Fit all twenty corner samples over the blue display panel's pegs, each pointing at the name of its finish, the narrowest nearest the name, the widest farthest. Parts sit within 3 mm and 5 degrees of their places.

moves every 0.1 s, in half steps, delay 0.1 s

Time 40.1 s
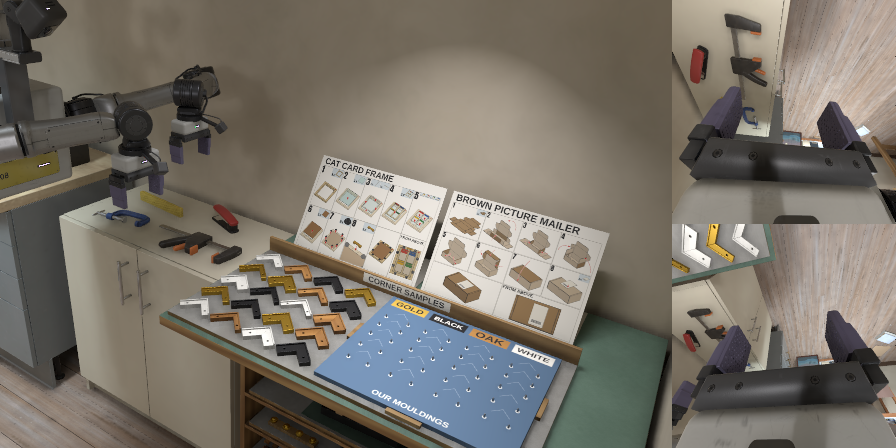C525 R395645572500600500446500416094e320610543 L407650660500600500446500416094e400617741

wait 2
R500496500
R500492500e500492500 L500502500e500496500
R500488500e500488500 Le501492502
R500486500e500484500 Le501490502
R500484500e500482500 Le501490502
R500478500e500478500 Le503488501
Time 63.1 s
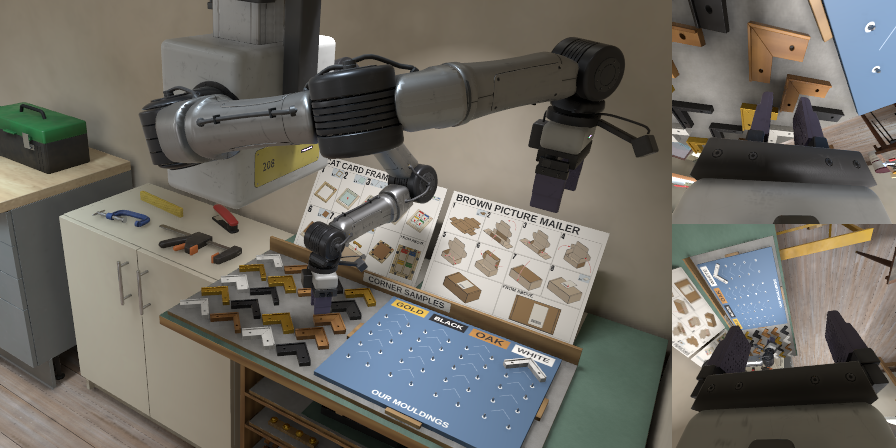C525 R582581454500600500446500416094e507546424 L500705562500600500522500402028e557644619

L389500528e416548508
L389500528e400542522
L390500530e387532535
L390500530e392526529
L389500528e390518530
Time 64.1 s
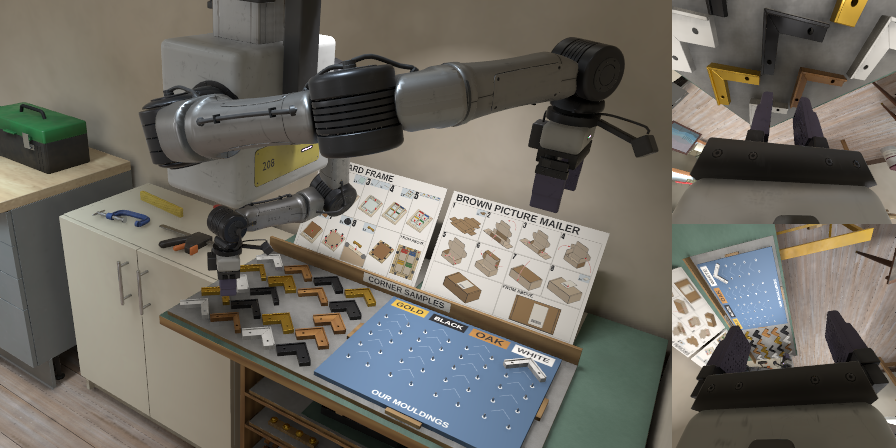C525 R582581454500600500446500416094e507546424 L442706577500600500522500402028e505657629

L407524526
L430528518
L451526513
L475520507
L492514501
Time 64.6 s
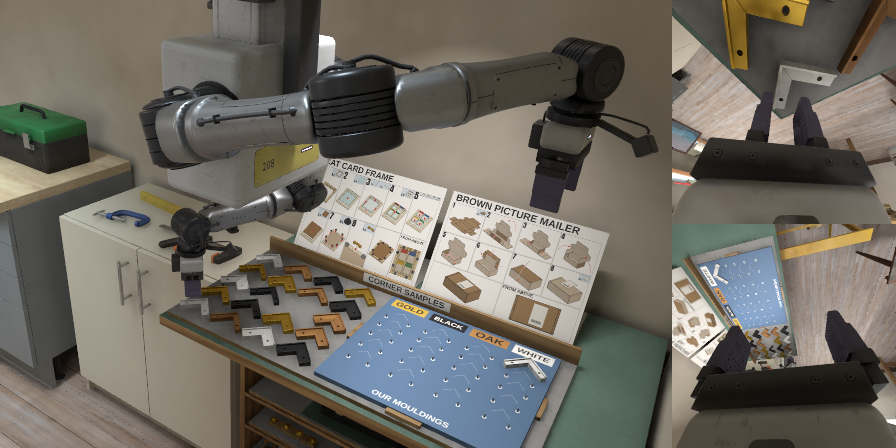C525 R582581454500600500446500416094e507546424 L421712582500600500522500402028e487655629

L500508500
hold
hold
L500500500
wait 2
L502510499
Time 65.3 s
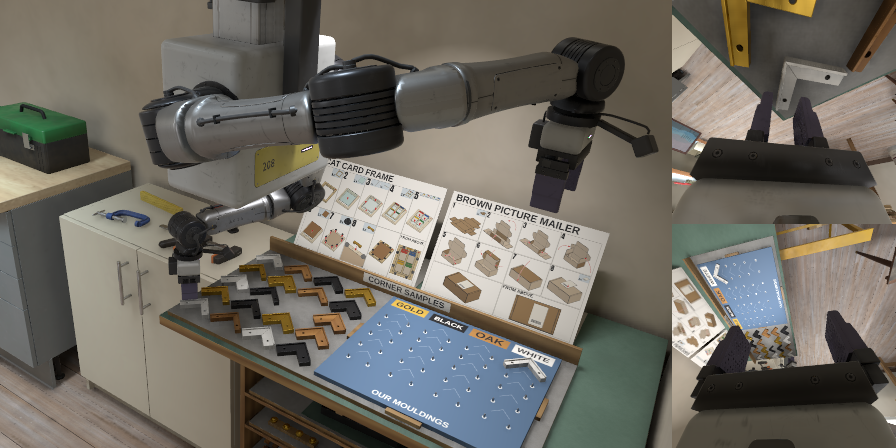C525 R582581454500600500446500416094e507546424 L420714582500600500522500402028e486656628

L503522497e507508489
L503530497e504508488
L503532497e495500498
L500526500e489494506
L499518503e487494506
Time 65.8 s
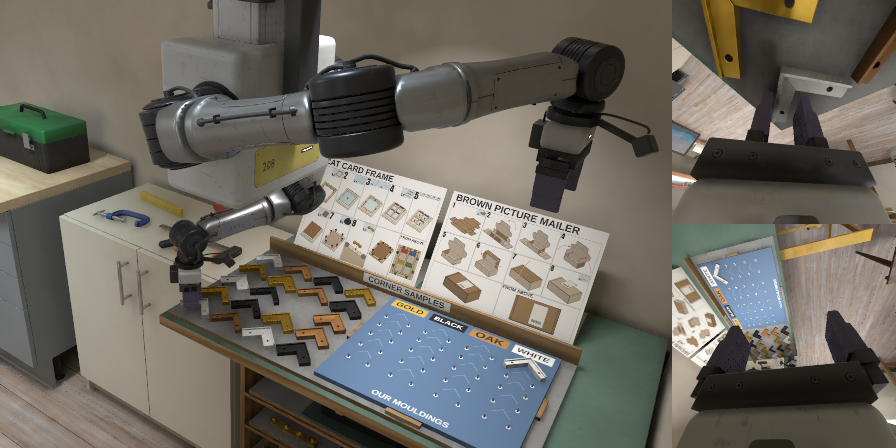C525 R582581453500600500446500416094e507546424 L421720581500600500522500402028e487656627

Le493496504
hold
L500500500
L500500500500500500472
hold
hold
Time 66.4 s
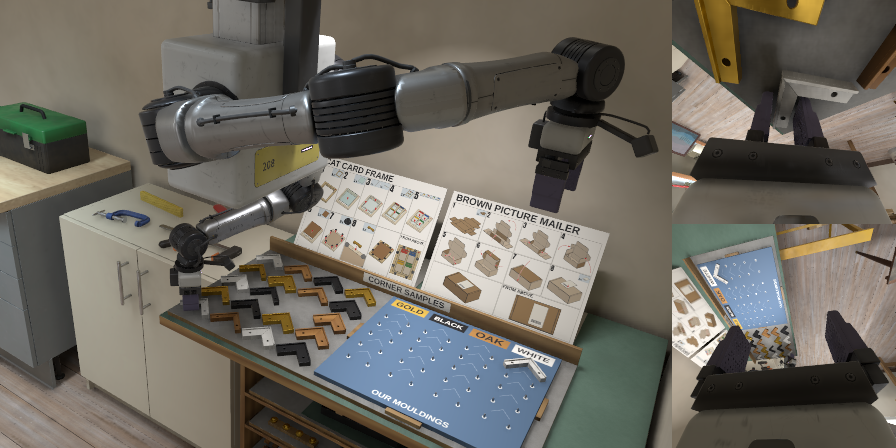C525 R582581454500600500446500416094e507546424 L421722582500600500522500402028e485656628

hold
hold
hold
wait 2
L500484500
L502466499
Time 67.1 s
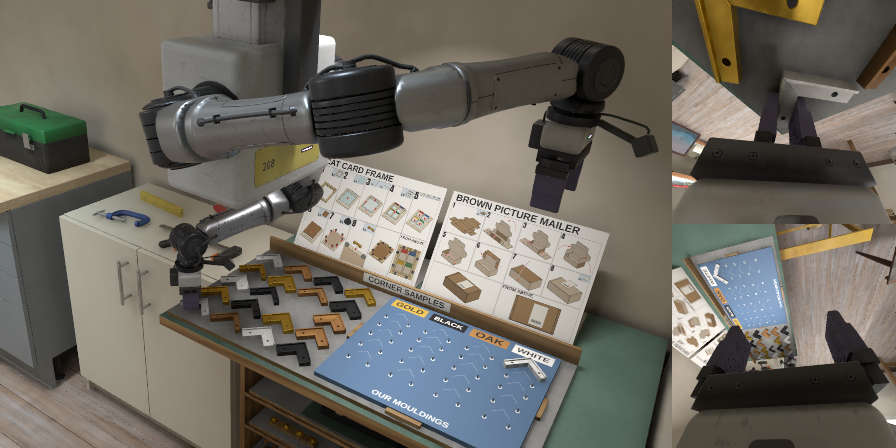C525 R582581453500600500446500416094e507546424 L421721582500600500522500402017e485656628

L506450498
L517448494
L542450488e529496516
L569456480e546502512
L592470473e561504511
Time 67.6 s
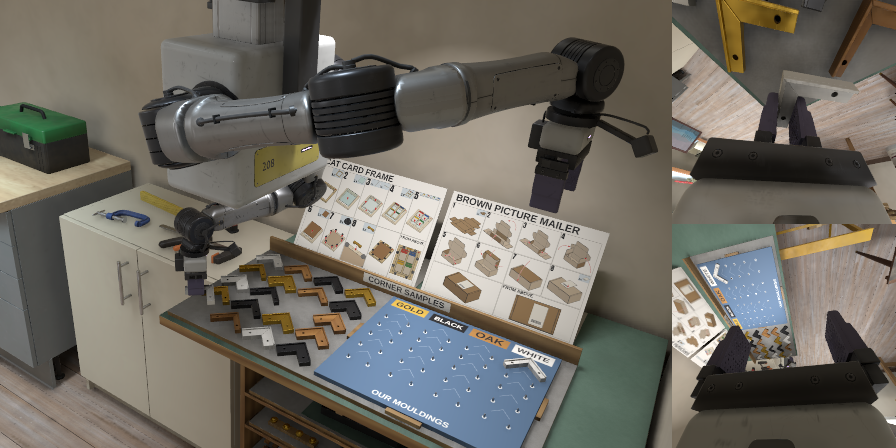C525 R582581454500600500446500416094e507546424 L426709580500600500522500402017e487654632

L603482469e568504506
L607492467e573502502
L609498467e571500499
L608502465e571500497
L607502467e573498496
